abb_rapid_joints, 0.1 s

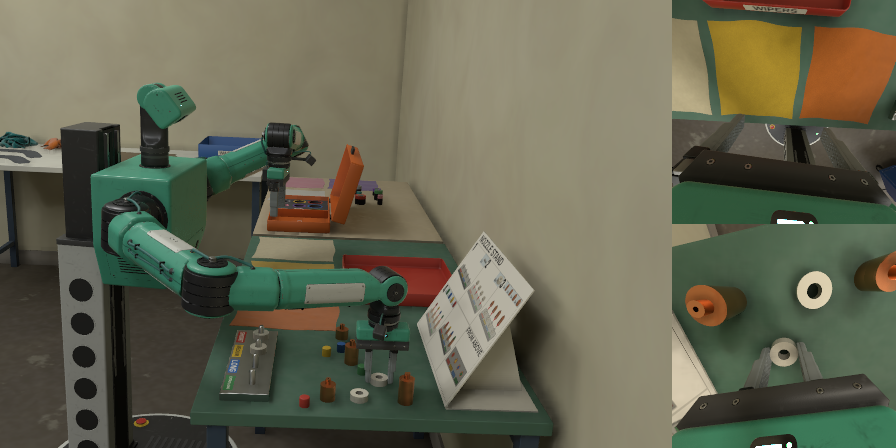R joints 87 49 -92 79 -91 85 -66, 681 -367 16, 0 0 -100, -99 -12 0, 37. L joints 112 50 -78 135 -60 100 -91, 351 181 239, 0 0 -100, 0 -100 0, 110. Torso joints 513. Base. Camera 684 -1715 713, -8 96 -26, 99 10 5
T_ROB_R: MoveAbsJ [86.7,48.5,-91.8,78.8,-91.3,85.5,-66.3], vmax, fine, tool0;
T_ROB_R: g_MoveTo 36.8;
T_ROB_L: MoveAbsJ [111.7,50.0,-78.2,134.6,-59.8,99.6,-91.3], vmax, fine, tool0;
T_ROB_L: g_MoveTo 110.0;
Set_torso [512.9];
Set_base [0.0,0.0,0.0];

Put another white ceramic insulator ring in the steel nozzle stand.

T_ROB_R: MoveAbsJ [87.0,48.6,-91.6,79.0,-91.1,85.8,-66.2], vmax, fine, tool0;
T_ROB_R: g_MoveTo 0.0;
Set_base [0.1,-0.1,0.0];
